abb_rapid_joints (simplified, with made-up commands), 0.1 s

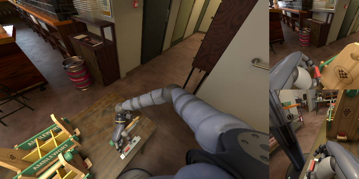R joints 65 19 -109 78 127 -72 -58, 299 -44 73, -61 -29 -74, -43 90 0, 29, tips 15 16 124, 15 77 125, 6 43 75, -10 40 66, -22 39 60. L joints 71 81 -118 58 10 54 116, 448 555 154, 8 -68 -73, -100 -7 -5, 14, tips 15 -27 124, 16 -68 125, 6 -45 63, -10 -43 56, -22 -42 51. Torso joints 829. Base. Camera 125 -29 722, 65 -26 -72, -37 -93 0
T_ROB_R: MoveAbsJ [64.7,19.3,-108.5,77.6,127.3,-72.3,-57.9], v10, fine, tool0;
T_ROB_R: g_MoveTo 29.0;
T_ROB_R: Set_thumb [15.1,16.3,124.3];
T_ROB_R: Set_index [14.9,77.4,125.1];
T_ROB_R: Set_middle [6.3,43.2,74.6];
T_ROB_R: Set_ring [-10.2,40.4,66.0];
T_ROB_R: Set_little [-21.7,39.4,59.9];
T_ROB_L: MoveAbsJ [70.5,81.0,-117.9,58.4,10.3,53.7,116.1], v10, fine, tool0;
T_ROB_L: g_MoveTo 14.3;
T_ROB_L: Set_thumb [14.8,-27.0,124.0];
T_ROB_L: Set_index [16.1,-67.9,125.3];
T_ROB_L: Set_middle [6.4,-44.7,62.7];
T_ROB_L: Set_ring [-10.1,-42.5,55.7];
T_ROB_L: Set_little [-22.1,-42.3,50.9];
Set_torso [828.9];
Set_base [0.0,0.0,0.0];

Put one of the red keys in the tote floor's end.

T_ROB_R: MoveAbsJ [64.7,19.1,-108.6,77.4,127.2,-72.6,-58.1], v10, fine, tool0;
T_ROB_R: g_MoveTo 29.1;
T_ROB_R: Set_thumb [15.2,16.1,124.3];
T_ROB_R: Set_index [14.8,77.5,125.1];
T_ROB_R: Set_middle [6.3,43.7,74.4];
T_ROB_R: Set_ring [-10.2,40.1,66.2];
T_ROB_R: Set_little [-21.0,39.3,59.7];
T_ROB_L: MoveAbsJ [64.6,84.5,-117.0,71.1,21.8,39.0,108.3], v600, fine, tool0;
T_ROB_L: g_MoveTo 0.1;
T_ROB_L: Set_thumb [18.0,-59.9,111.1];
T_ROB_L: Set_index [21.0,-34.0,110.4];
T_ROB_L: Set_middle [6.4,-44.7,62.6];
T_ROB_L: Set_ring [-10.2,-42.8,55.4];
T_ROB_L: Set_little [-21.7,-42.3,50.9];
